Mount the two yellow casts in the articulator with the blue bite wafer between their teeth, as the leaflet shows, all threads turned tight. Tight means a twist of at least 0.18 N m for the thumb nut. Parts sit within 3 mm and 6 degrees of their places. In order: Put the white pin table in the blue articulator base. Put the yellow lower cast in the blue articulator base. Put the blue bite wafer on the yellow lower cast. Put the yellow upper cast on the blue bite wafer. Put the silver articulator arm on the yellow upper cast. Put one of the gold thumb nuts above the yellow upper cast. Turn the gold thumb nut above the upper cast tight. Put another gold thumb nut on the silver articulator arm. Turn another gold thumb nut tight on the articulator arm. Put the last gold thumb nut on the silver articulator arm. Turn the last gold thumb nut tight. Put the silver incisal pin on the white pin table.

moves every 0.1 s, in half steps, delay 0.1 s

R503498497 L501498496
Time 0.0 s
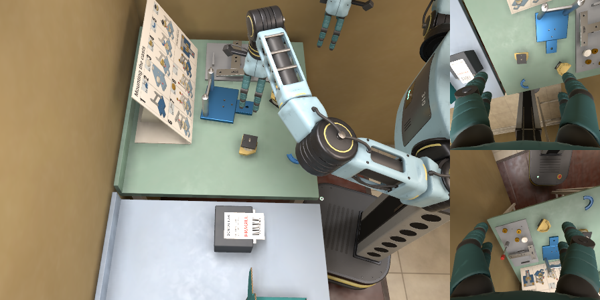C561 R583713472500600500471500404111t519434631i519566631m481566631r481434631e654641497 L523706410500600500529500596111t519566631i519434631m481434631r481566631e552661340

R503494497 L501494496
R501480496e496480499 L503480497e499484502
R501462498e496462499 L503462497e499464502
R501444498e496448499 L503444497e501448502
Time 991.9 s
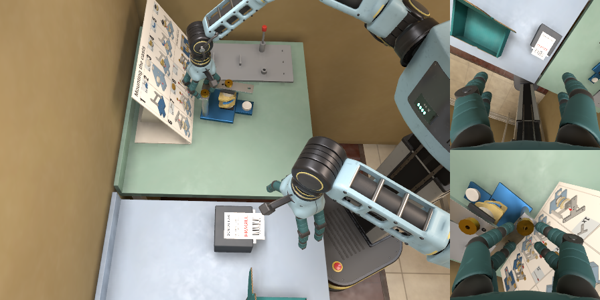C561 R485749441500600500413500450031t519476631i519524631m481523631r481476631e547648449 L538688317500600500456500590111t519566631i519434631m481434631r481566631e607643284

R506498500500516500500t500505500i500494500r500505500
R508498500500522500500t500505500i500498500m500496500r500505500
R506498500500520500500t500499500i500501500m500496500r500505500
Rt500499500
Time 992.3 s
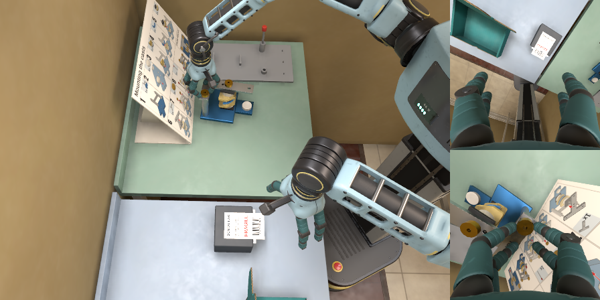C561 R486749441500600500410500457023t519481631i519520631m481519631r481482631e548648449 L539688317500600500456500590111t519566631i519434631m481434631r481566631e607643284

Rt500502499i500498499m500501500r500501499
Rt500507499i500491498m500495499r500506498
Rt500511497i500485495m500489496r500511495
Rt500512496i500482494m500485494r500514494
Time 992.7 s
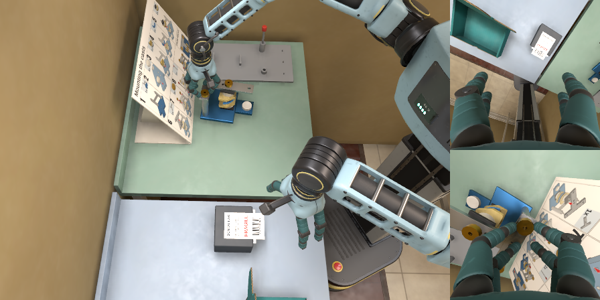C561 R486749441500600500408500462021t519482631i519519631m481516630r481487630e547647449 L539688317500600500456500590111t519566631i519434631m481434631r481566631e607643284

hold
Rt500509497i500487496m500495498r500505498
R502496499502498501500t500503499i500496499m500501501r500499501
R502496499502494501500t500499500i500501500m500505502r500496502
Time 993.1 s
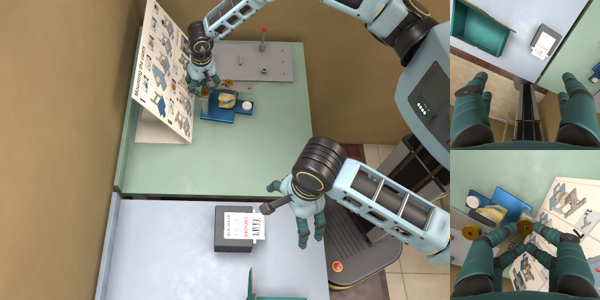C561 R486749441500600500408500462020t519482631i519519631m481508627r481494627e547647449 L539688317500600500456500590111t519566631i519434631m481434631r481566631e607643284

R501496498500488500500t500496500i500503500m500507502r500494502
R501498498500484500500t500495500i500505500m500508501r500492501
R501498498499482502500t500494500i500506500m500510502r500488502
R501498498499482502500t500497500i500503500m500509502r500488502
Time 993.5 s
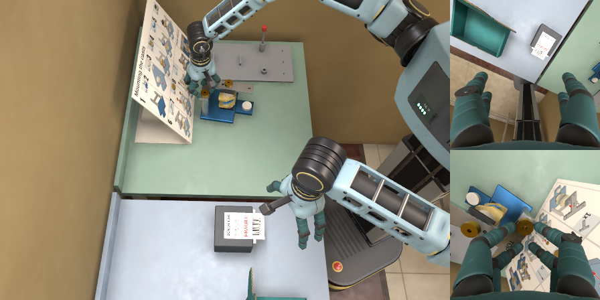C561 R485749441500600500411500454030t519477631i519523631m481516629r481487629e547648449 L538688317500600500456500590111t519566631i519434631m481434631r481566631e607643284

Ri500501500m500507502
R504498499500494500500i500499500m500505501r500494501
R504498499
hold
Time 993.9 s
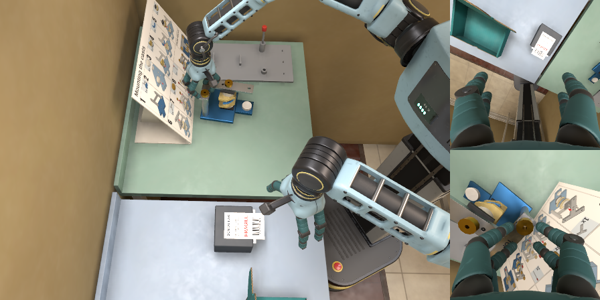C561 R485749441500600500414500449032t519476631i519524631m481523631r481477631e547648449 L539688317500600500456500590111t519566631i519434631m481434631r481566631e607643284

hold
R504496499500502500500t500505500i500495500m500495500r500504501
R504496499500506500500
R506496502500516500500t500505500i500495500
R506498502500524500500t500505500i500495500m500495500r500505500
R506498500500522500500t500501500i500499500m500498500r500503500
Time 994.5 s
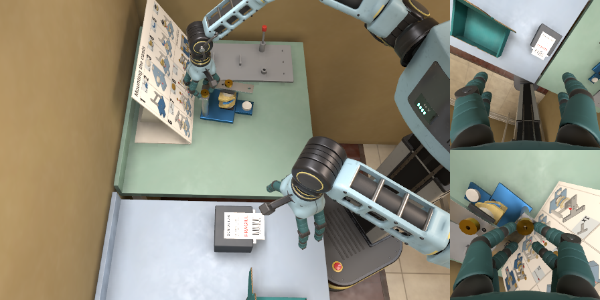C561 R485749441500600500411500454024t519480631i519520631m481519631r481481631e547648449 L539688317500600500456500590111t519566631i519434631m481434631r481566631e607643284

R506498500500514500500t500504498i500493497m500494498r500507497
Rt500508497i500487495m500489496r500512495
Rt500511496i500483493m500485494r500515494
Rm500489495r500511495
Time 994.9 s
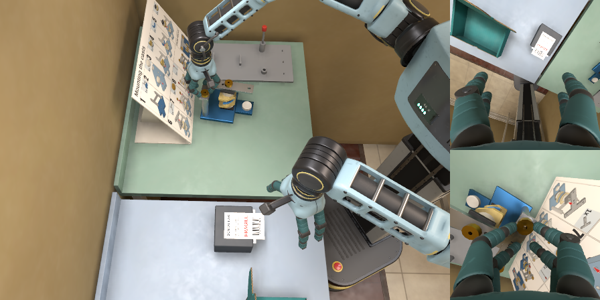C561 R486749441500600500408500462020t519482631i519519631m481511629r481489629e547647449 L538688317500600500456500590111t519566631i519434631m481434631r481566631e607643284

Rt500511496i500483494m500492497r500507497
Rm500495498
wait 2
R502496499500498500500t500505498i500491497m500497499r500502499
R502496499500496500500t500499500i500500499m500499500r500500499
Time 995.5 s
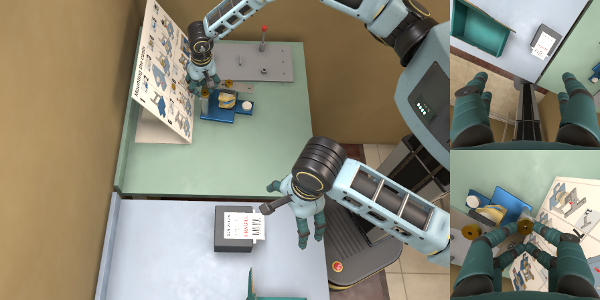C561 R486749441500600500408500462020t519482630i519518631m481506627r481494627e547647449 L538688317500600500456500590111t519566631i519434631m481434631r481566631e608643284

R502496499500490500500t500498500i500502500m500502500r500498500
R501496498500484500500t500496500i500504500m500504500r500496500
R501498498499480502500t500495500i500505500m500511501r500490502
R501498498499480502500t500495500i500505500m500513502r500488503
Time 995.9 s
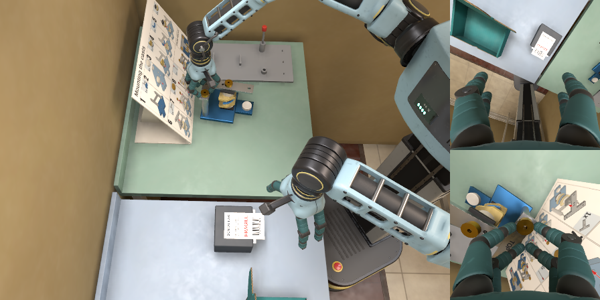C561 R486749441500600500410500456026t519479631i519521631m481509628r481491627e547648449 L539688317500600500456500590111t519566631i519434631m481434631r481566631e608643284

Rt500498500i500502500m500512503r500488503
Rm500508502
Rr500494501
Rm500503501r500497501
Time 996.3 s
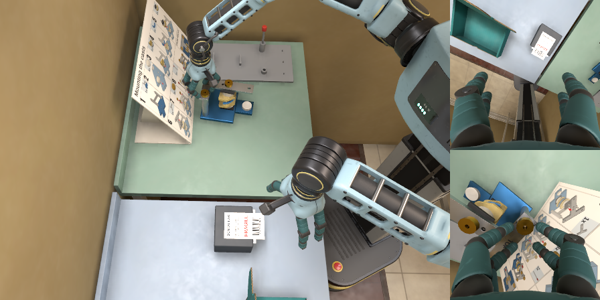C561 R485749441500600500414500449032t519476631i519524631m481522630r481478630e547648449 L539688317500600500456500590111t519566631i519434631m481434631r481566631e607643284

Rr500498501
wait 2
R504498499500502500500t500510500i500490500m500495500r500505500
R504498499502506501500
R506498500502516501500t500504500i500495500r500505500
R506496500500524500500t500498500i500501500m500495500r500505500
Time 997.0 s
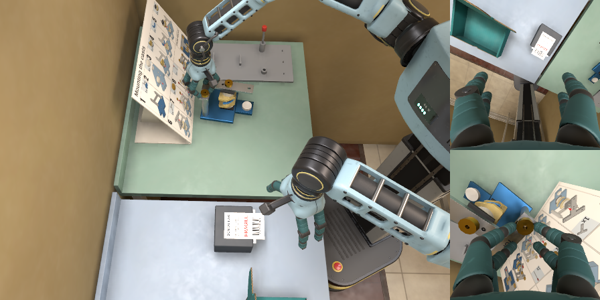C561 R485749441500600500413500451022t519481631i519520632m481520631r481480631e547648449 L539688317500600500456500590111t519566631i519434631m481434631r481566631e607643284

R506498500500522500500m500495500r500505500
R506498500500514500500t500506498i500492497m500495498r500505498
Rt500511497i500485495m500490496r500509496
R504498499500502500500t500513496i500481493m500487494r500513494
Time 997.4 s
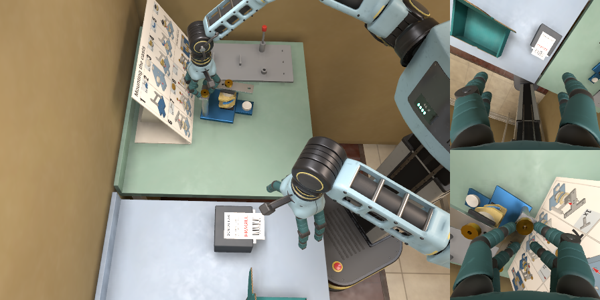C561 R486749441500600500408500462022t519481631i519519631m481514630r481485630e547647448 L538688317500600500456500590111t519566631i519434631m481434631r481566631e607643284

hold
Rr500507497
Rm500497499
hold
hold
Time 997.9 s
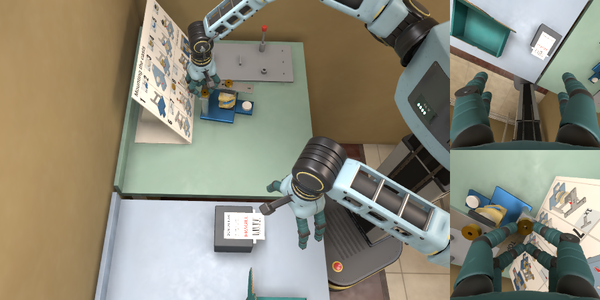C561 R486749441500600500407500462019t519482631i519518631m481507627r481494627e547647448 L539688317500600500456500590111t519566631i519434631m481434631r481566631e607643284

R504496499500498500500t500506498i500491497m500498499r500502499
R502496499500496500500t500499500i500499500m500500499r500499500
R503496497500490500500t500498500i500502500m500502500r500498500
R501498496500484500500t500496500i500504500m500504500r500496500
R501498498500480500500t500496500i500505500m500505501r500495501
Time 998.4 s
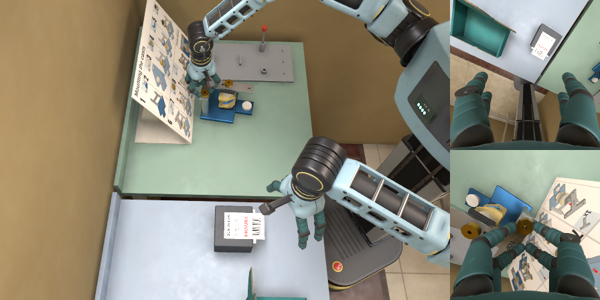C561 R486749441500600500409500457024t519480631i519521631m481508627r481492627e547647448 L538688317500600500456500590111t519566631i519434631m481434631r481566631e607643284

R501498498500480500500
Rt500499500i500501500m500508502r500492502
Rt500499500m500510503r500491503
Rm500510503r500490503
